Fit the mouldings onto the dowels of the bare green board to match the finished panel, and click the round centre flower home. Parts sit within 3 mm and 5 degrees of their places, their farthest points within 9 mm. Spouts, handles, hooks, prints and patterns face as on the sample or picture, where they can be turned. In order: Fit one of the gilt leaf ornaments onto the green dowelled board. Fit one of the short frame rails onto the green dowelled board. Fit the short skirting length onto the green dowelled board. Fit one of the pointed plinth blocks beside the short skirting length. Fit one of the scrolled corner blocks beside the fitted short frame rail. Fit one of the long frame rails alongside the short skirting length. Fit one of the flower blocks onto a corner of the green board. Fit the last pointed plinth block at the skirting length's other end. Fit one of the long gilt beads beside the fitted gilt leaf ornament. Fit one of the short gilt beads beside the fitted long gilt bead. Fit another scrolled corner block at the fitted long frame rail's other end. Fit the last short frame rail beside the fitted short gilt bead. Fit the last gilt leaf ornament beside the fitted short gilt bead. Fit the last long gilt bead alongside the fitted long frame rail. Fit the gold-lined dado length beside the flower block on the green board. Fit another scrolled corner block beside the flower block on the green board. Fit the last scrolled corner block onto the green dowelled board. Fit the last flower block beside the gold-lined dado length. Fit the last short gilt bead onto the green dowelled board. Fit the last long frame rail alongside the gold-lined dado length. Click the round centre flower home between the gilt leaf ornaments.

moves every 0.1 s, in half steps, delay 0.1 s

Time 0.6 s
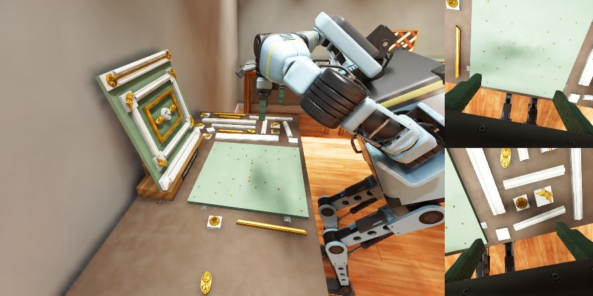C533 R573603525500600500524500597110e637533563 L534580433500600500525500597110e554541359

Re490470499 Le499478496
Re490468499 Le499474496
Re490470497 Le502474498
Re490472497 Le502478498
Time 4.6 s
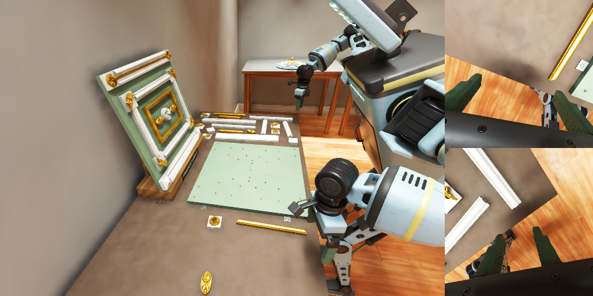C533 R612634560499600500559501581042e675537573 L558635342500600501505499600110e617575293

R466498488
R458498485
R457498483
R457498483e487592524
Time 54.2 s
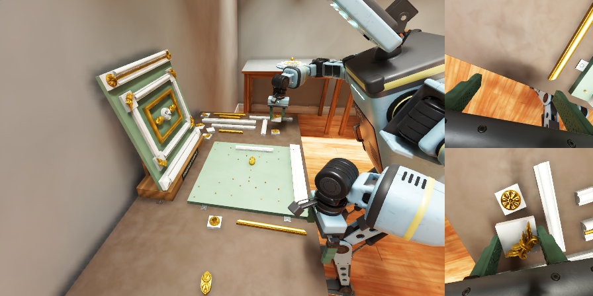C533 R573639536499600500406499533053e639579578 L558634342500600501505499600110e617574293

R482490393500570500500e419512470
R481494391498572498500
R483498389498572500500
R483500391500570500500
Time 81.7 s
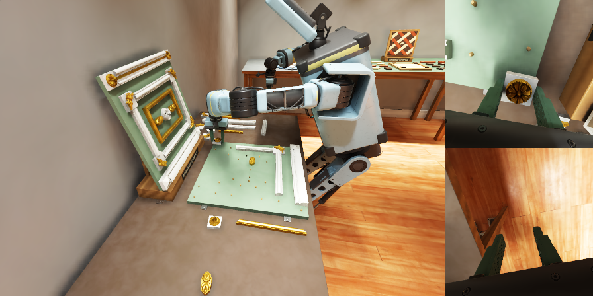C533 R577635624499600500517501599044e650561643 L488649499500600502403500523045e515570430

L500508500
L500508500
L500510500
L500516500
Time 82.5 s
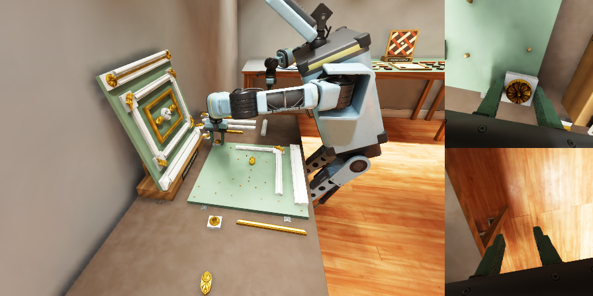C533 R577635624499600500517501599044e650561643 L488651499500600502403500522045e515571431

hold
L500508500
L500502500500500500519
L498500500
hold
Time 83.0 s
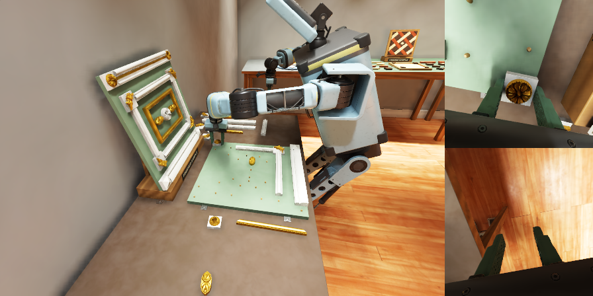C533 R577635624499600500517501599044e650561643 L488651499500600502403500522046e515571431

hold
L502498502
L502488502
L500478500
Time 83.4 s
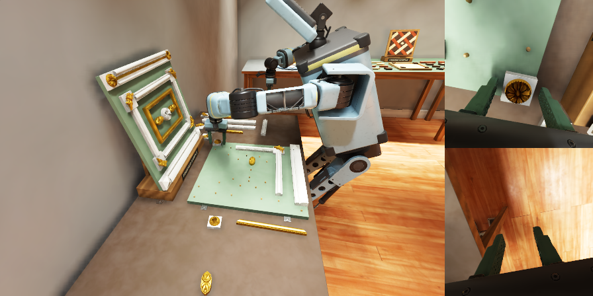C533 R577635624499600500517501599044e650561643 L488651499500600502403500522064e515571431

L498466498
L498460502
L496460517502494500500
L493466537506488499500
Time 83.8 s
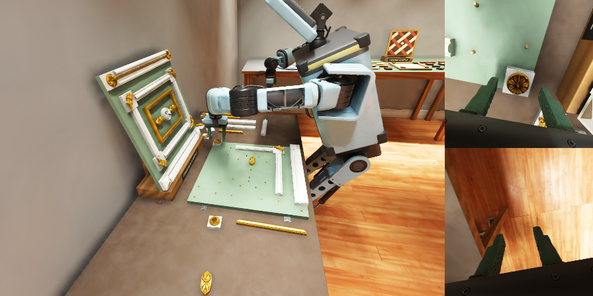C533 R577635624499600500517501599044e650561643 L488646500500600502403499522064e515568430

L484472563510480499500
L479480584512472496500e497498567
L474490604514466498500
L471496619516462500500
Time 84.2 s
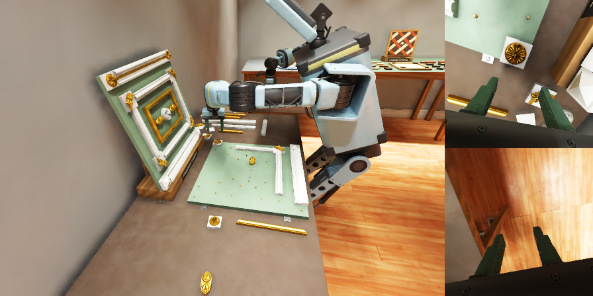C533 R577635624499600500517501599044e650561643 L484638512501600508400500508064e515566439

L474508610516464500500
L476518594514468502500
L481528569510476503500
L486532548508484503500
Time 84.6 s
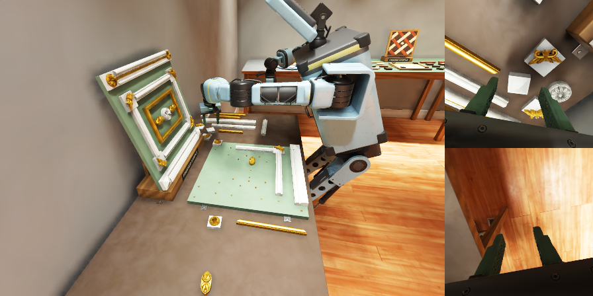C533 R577635624499600500517501599044e650560643 L479639535498598519402501481064e517571459

L491534523504492503500
L497534506
L498520500
hold
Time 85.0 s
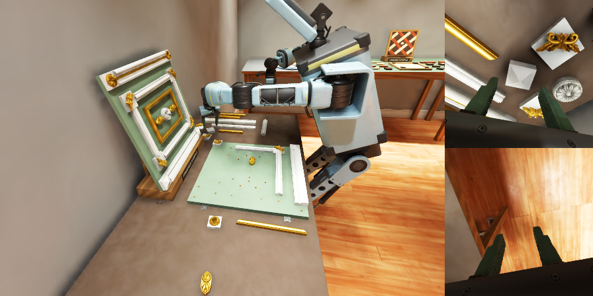C533 R577635624499600500517501599044e650560643 L477646542495597522403501474064e519576465

hold
hold
L500502500
L500508500
L502512500
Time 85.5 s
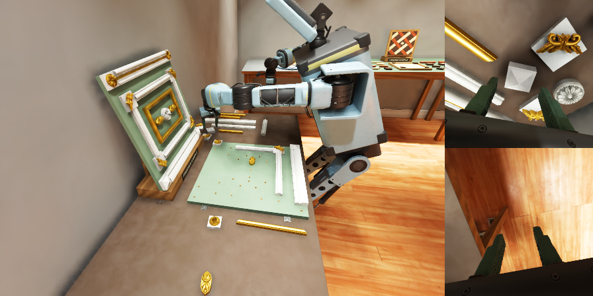C533 R577635624499600500517501599044e650560643 L477647542495597522403500474064e519577466

L500512500
L500510500
L500512500
L500512498
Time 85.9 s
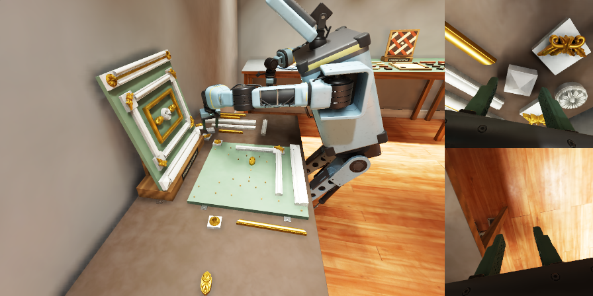C533 R577635624499600500517501599044e650560643 L477650542495597522403500474064e519578466

L500512498
L500512500
L500512500
L500510500
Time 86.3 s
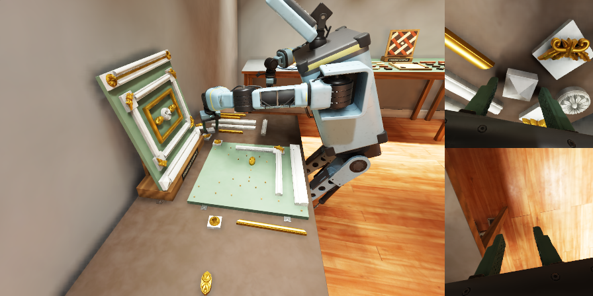C533 R577635624499600500517501599044e650560643 L477652542495597522403500474064e520580466

L500510500
L500508500
L500504500
hold
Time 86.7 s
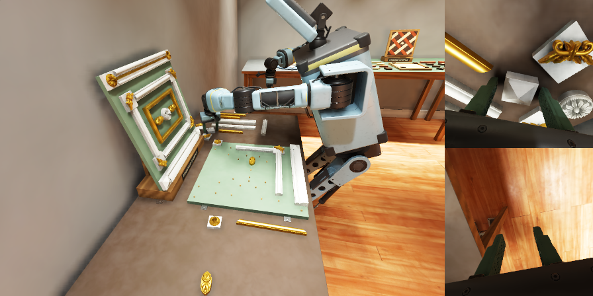C533 R577635624499600500517501599044e650560643 L477654542495597522403500474064e520581467

hold
L500500500500500500471
hold
hold
hold
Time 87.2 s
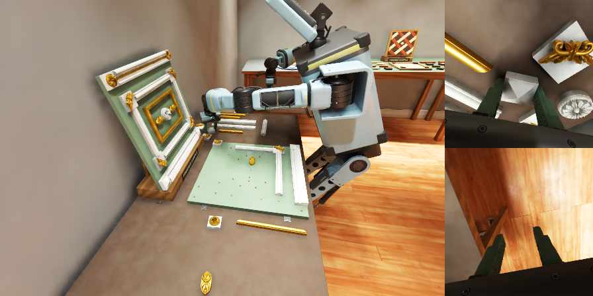C533 R577635624499600500517501599044e650560643 L477654542495597522403500474045e520581467

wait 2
L500494500
L500480502
L500462500
L500450500
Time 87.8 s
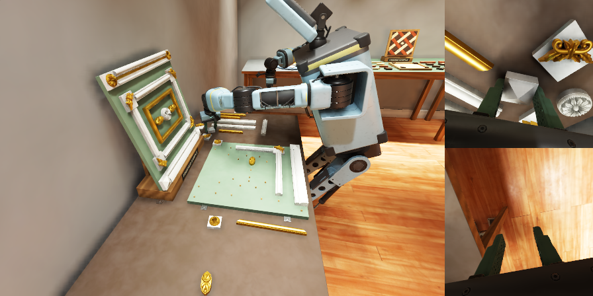C533 R577635624499600500517501599044e650560643 L477653542495597522403500474044e520580467

L505448491
L513452476500502500500
L522462455500504500500
L534472435500506498500
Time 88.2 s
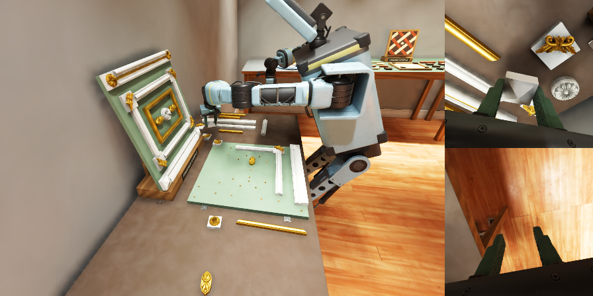C533 R577635624499600499517501599044e650560643 L478643541494597522403500474044e517573461

L545480415500508498500
L553484398500510498500e494468380
L558488387500510498500
L561494385500510498500
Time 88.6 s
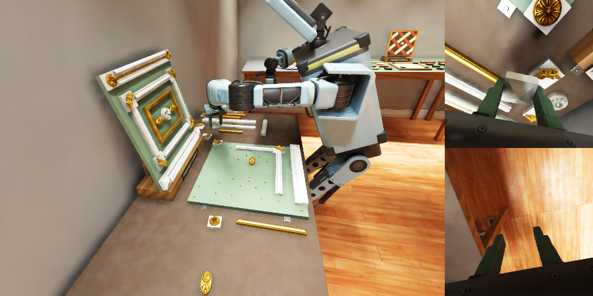C533 R577635624499600499517501599044e650560643 L487637522496597522402500480044e515566438

L561496385500510500500
L562496387500510500500
L560496387498510498500
L559498385498510498500e552490390
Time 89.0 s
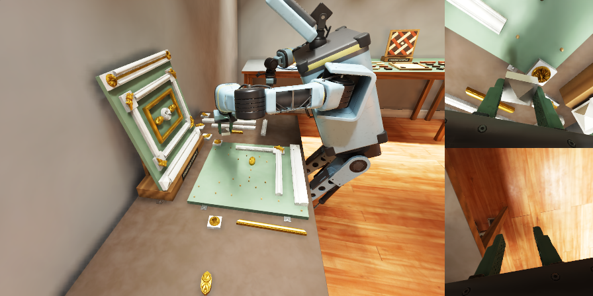C533 R577635624499600499517501599044e650560643 L499635500496597523401500486044e520563412

L559498385500510498500
L560498387500510498500
L559500385498510498500
L559500385498510500500
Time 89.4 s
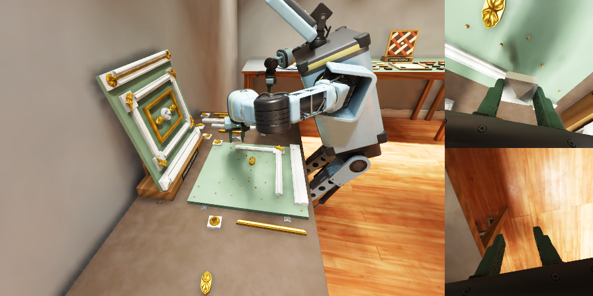C533 R577635624499600499517501599044e650560643 L512634476499597523400500494044e534563388

L561502385500512500500
L559504385500512498500
L559504385498510498500
L559504385498510498500
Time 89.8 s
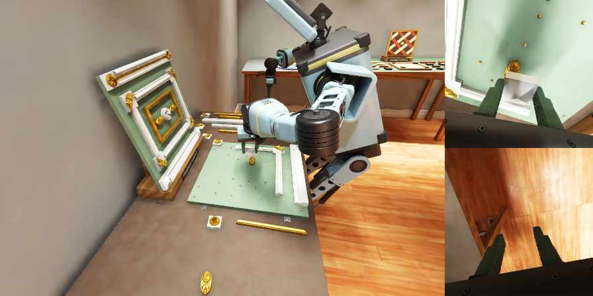C533 R577635624499600499517501599044e650560643 L525634451500597523400500502044e559567367

L561506385498510498500e658526459
L560506387500510500500e662530474
L558506387500510500500e656526491
L559508385498510498500e646520509
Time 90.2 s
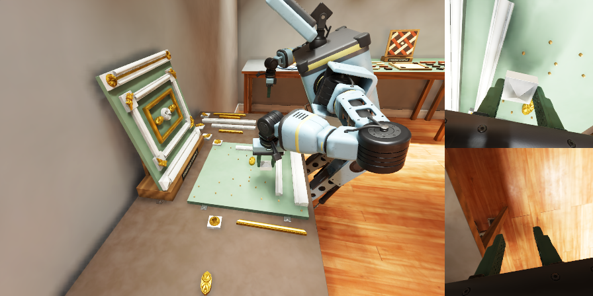C533 R577635624499600499517501599044e650560643 L539635424502597523400499510044e593572357

L559508385498510498500
L557508385498510498500
L554510392500510498500e596500527
L550516403500508500500e576502528
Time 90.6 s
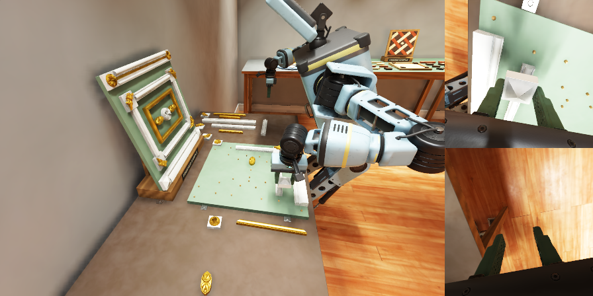C533 R577635624499600499517501599044e650561643 L552637400503597522402499517044e622575361

L538520424498506500500e553500521
L527522446498504498500
L516524466
L506526485500502500500
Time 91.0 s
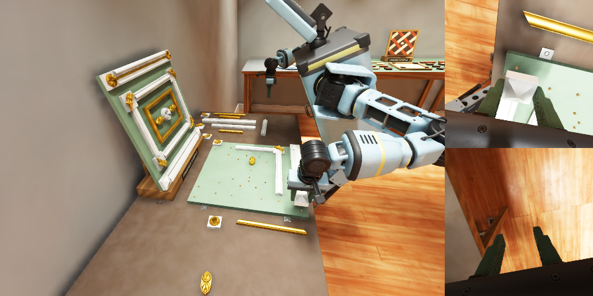C533 R577635624499600499517501599044e650561643 L561641383504597522402499522044e634575366

L502522498
hold
hold
hold
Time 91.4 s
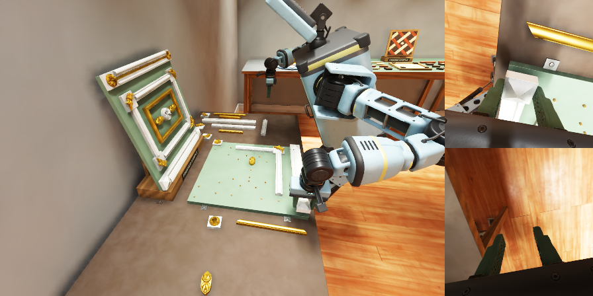C533 R577635624499600500517501599044e650561643 L562645381505597522403499523044e635575366

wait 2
L500504498502498500500
L500508498504498499500
L500510500
L500510502
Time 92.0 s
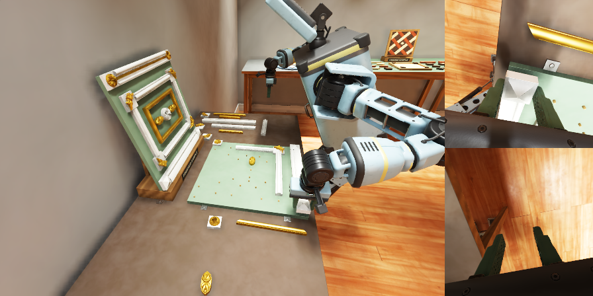C533 R577635624499600500517501599044e650561643 L561646381505597523402499522044e634575366

L500508502
L500506502
L500506502e498506500
L500508502e498506500
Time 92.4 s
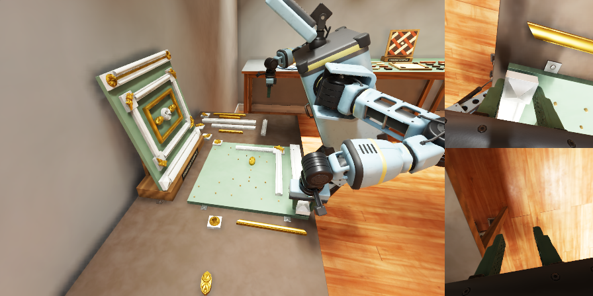C533 R577635624499600500517501599044e650561643 L561647381505597524402499522044e634575365

L500510500e500504500
L500510500e500504500
L500510500
L500516500
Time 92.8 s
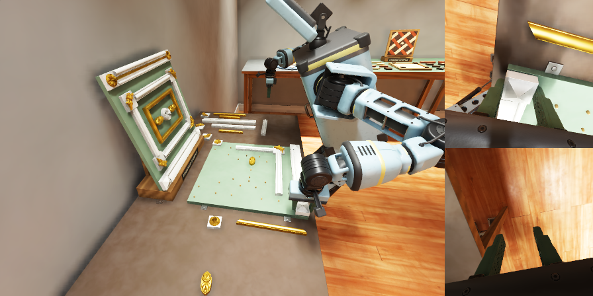C533 R577635624499600499517501599044e650561643 L562649382505597524402499522044e634576365

L500518500
hold
hold
hold
